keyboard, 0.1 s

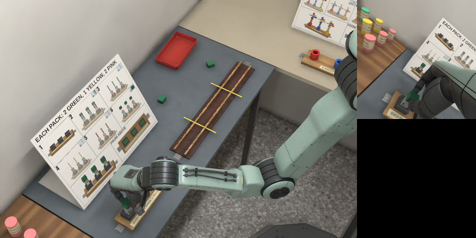R -146 1356 769, 0 100 1, -84 -1 55, 5, tips 20 39 148, 24 73 150, 8 54 76, -14 51 67. Base. Camera 1449, 0 78 62, 100 -1 0

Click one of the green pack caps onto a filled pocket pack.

> x1 thumb 0 -4 1 index 0 4 1
